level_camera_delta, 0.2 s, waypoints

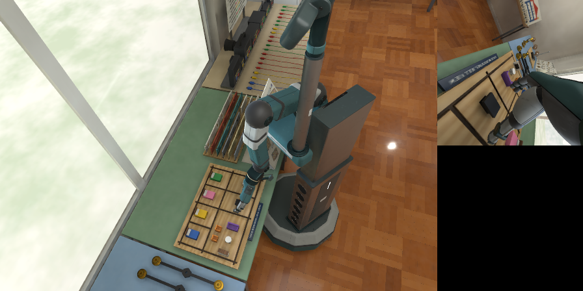R -59 1336 589, -41 90 15, -32 1 -95, 96, tips 15 -13 123, 21 106 124, 4 106 126. Base. Camera 2203, -10 82 57, 99 12 0

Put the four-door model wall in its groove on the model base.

R489496513500505500479t500517502i500483502m500488499 B500500500
